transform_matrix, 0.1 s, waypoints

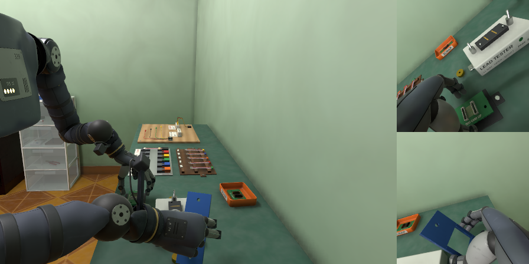R 552 -142 101, 21 77 -60, 96 -26 0, 51, tips 15 13 124, 24 78 126, 6 78 125, -10 42 56, -22 41 51. L 372 149 42, 0 0 -100, -100 -9 0, 61, tips 15 -8 125, 24 -85 126, 7 -84 125, -10 -40 66, -21 -39 59. Base. Camera 519 -660 446, 6 97 -24, 100 -5 4
right matrix: 0.157 0.965 0.211 0.552 0.583 -0.263 0.769 -0.142 0.797 0.002 -0.604 0.101; gripper: 0.051; thumb: 0.015 0.013 0.124; index: 0.024 0.078 0.126; middle: 0.006 0.078 0.125; ring: -0.010 0.042 0.056; little: -0.022 0.041 0.051
left matrix: 0.088 -0.996 -0.002 0.372 -0.996 -0.088 0.002 0.149 -0.003 0.002 -1.000 0.042; gripper: 0.061; thumb: 0.015 -0.008 0.125; index: 0.024 -0.085 0.126; middle: 0.007 -0.084 0.125; ring: -0.010 -0.040 0.066; little: -0.021 -0.039 0.059
base: 0.000 0.000 0.000

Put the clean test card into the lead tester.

right matrix: 0.153 0.967 0.206 0.552 0.588 -0.256 0.767 -0.142 0.794 0.003 -0.608 0.102; gripper: 0.036; thumb: 0.017 0.036 0.120; index: 0.023 0.067 0.124; middle: 0.006 0.067 0.122; ring: -0.009 0.041 0.057; little: -0.021 0.041 0.051
left matrix: 0.088 -0.996 0.000 0.372 -0.996 -0.088 -0.006 0.149 0.006 0.001 -1.000 0.024; gripper: 0.051; thumb: 0.015 -0.013 0.125; index: 0.024 -0.079 0.126; middle: 0.007 -0.078 0.125; ring: -0.010 -0.041 0.065
